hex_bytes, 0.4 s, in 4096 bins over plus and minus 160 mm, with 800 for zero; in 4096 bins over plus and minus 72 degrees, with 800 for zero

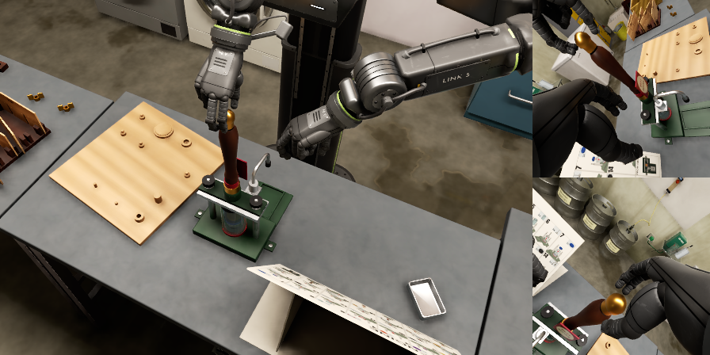R -56 588 562, 0 100 0, -37 0 -93, 45, tips 12 11 104, 20 68 105, 5 68 105, -8 35 51, -18 33 46. L 83 663 546, -1 100 0, 100 1 6, 50, tips 12 -8 104, 20 -70 106, 5 -71 105, -8 -34 56, -18 -33 50. Base. Camera 985, 2 81 59, 100 -2 0

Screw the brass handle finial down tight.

8547D87FB8008008006D38008008008008008008008008008027E98268017F980B800800800800800800628800800800800800800800800800800800800800800800800800800
